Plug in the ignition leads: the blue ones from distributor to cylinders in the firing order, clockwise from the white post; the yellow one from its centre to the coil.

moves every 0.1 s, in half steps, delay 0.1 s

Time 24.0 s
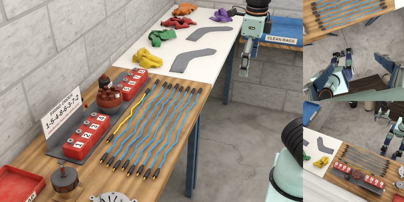C535 R577636498500600500543500590138e632568430

hold
B500499500
B501496500
B503492501
B504488501
B505484501
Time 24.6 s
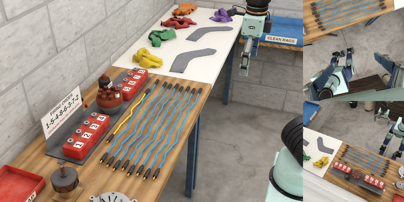C535 R577636501500600501543499590138e633568434

B507480502
B508477502
B509474502
B509472502
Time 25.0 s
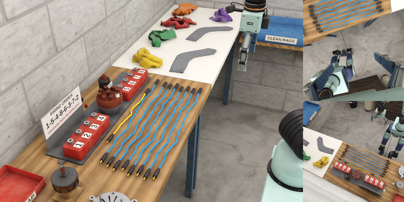C535 R577636510500600501543499590138e634568444

B510469503
B511467503
B512465503
B513463503
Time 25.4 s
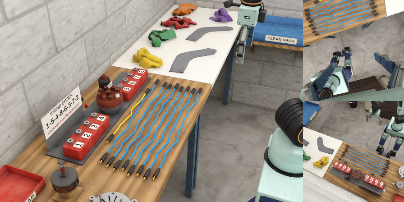C535 R578636524500600501542499591138e635568459

B513462503
B512462503
B512462503
B513463503
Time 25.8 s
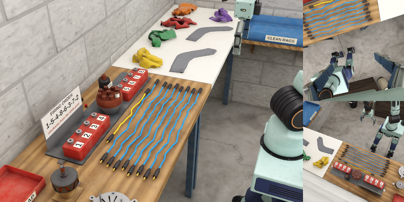C535 R579636539500600500541500591138e636568473

B513464503
B512464503
B511465503
B511468503
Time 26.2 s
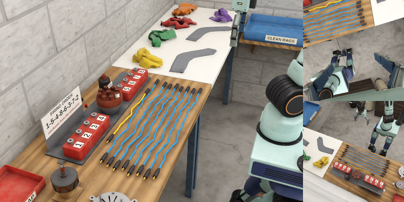C535 R580636558500600500540500592138e638568494

B510470503
B509473503
B508476502
B507479502
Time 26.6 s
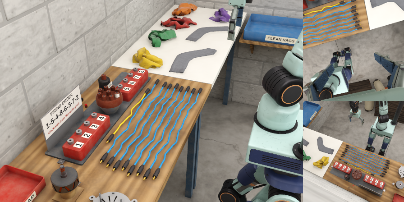C535 R580636571500600500539500592138e639568507

B506482501
B505486501
B503490501
B502493501
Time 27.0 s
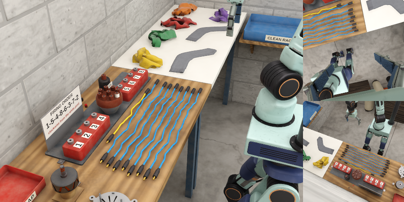C535 R581636578500600500539500592138e639568513

hold
hold
hold
hold
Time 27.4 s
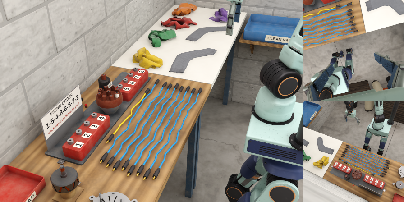C535 R581636580500600500539500592138e639568515

hold
hold
R500508500e500510500
R500524500e500524500
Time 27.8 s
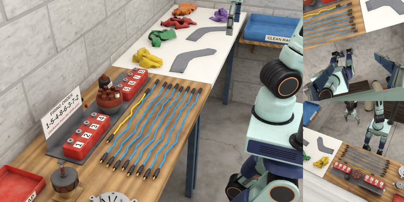C535 R581636580500600500539500592138e639568515

R500540500e500536500
R500550500e500540500
R500548500e500540500
R500542500e500540500
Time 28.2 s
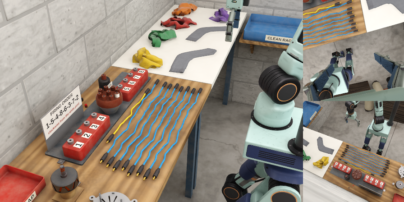C535 R581644580500600500539500592138e639575515

R500538500e500540500
R500538500e500540500
R500538500e500540500
R500530500e500540500
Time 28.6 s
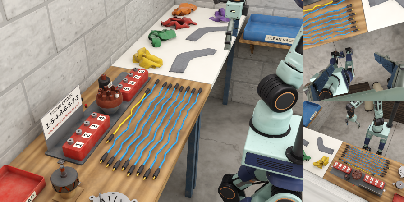C535 R581655580500600500539500592138e639586515

R500514500e500528500
hold
hold
hold
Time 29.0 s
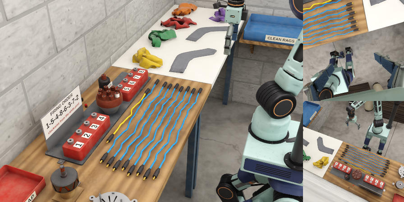C535 R581657580500600501539500592138e639590515

hold
E501500
E514498
E542494
E574490
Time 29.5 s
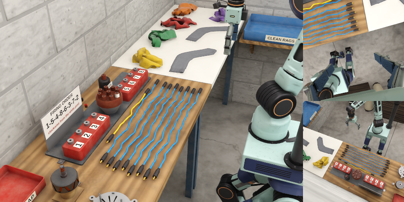C535 R581657580500600500539500592138e639589515

E598486
E602485
E587487
E556492
